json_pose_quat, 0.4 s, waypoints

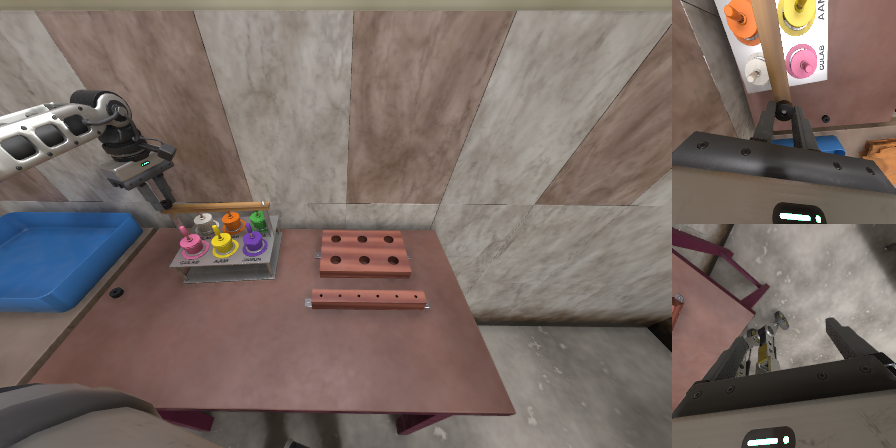R 271 -400 1053, 0 0 -100, -34 -94 0, 110. L 422 549 1010, 0 0 -100, -100 6 0, 23. Base. Camera 120 23 1342, 70 21 -68, 28 -96 0
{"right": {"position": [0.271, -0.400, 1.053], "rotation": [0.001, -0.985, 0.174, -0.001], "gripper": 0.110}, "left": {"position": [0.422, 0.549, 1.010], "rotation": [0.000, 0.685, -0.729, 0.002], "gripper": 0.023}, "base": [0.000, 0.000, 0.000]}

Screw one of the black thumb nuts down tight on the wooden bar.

{"right": {"position": [0.270, -0.400, 1.053]}, "left": {"position": [0.421, 0.549, 1.010], "rotation": [-0.003, 0.326, -0.945, 0.002], "gripper": 0.013}}
